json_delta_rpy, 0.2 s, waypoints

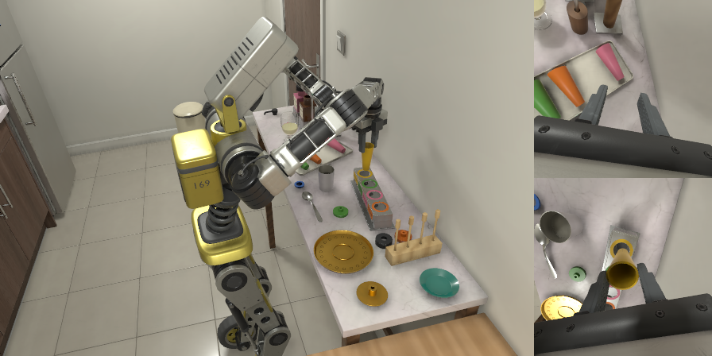R 502 27 173, 0 0 -100, 97 26 0, 42. L 473 217 162, 40 42 -82, 86 -48 17, 46. Base. Camera -114 -1050 923, 19 79 -58, 95 -29 -8

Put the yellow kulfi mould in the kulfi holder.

{"right": {"grip": 0.35}, "left": {"position": {"x": 9.9, "y": 18.5, "z": -11.5}, "rotation": {"roll": -4.6, "pitch": 2.8, "yaw": 7.6}}}
